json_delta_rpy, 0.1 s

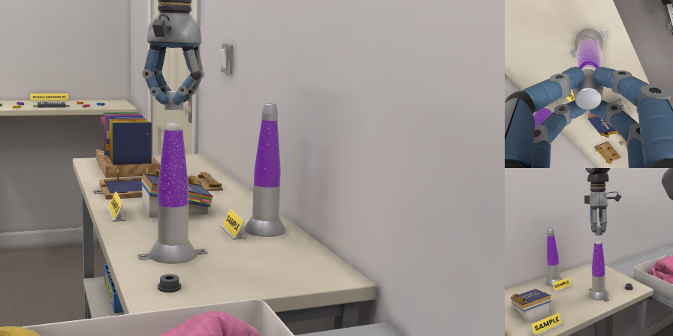R 779 7 309, 0 0 -100, -87 50 0, 8, tips 19 -12 145, 18 12 145, -18 7 144, -18 -10 145. Camera 521 -1115 439, 34 91 -22, 94 -34 4

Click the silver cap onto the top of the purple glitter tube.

{"arm": {"position": {"x": 0.0, "y": 0.1, "z": -3.2}, "grip": 0.00}}
